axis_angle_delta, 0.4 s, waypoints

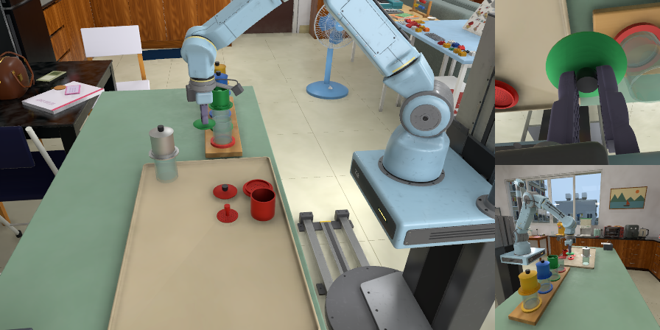R 598 -149 960, 0 -1 -100, 11 -99 1, 14. Base. Camera 587 826 1428, -9 -84 -54, -99 11 0

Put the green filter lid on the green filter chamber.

position: -3.8 -12.6 6.4; rotation: 0.01 -0.01 -1.00 5.2; gripper: 0.0
base: 0.0 0.0 0.0
